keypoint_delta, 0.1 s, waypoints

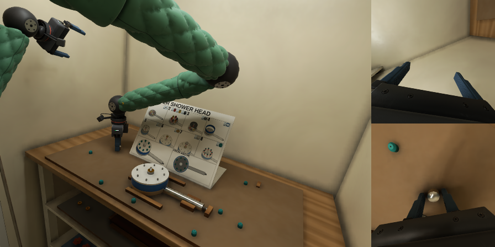R -275 458 899, 0 100 0, -19 0 98, 42. L -465 13 898, 28 22 93, -58 82 -2, 110. Base. Camera 486, 4 32 95, 99 -12 0

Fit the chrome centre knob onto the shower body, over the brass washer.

R500500500495500523504500478 L500500500
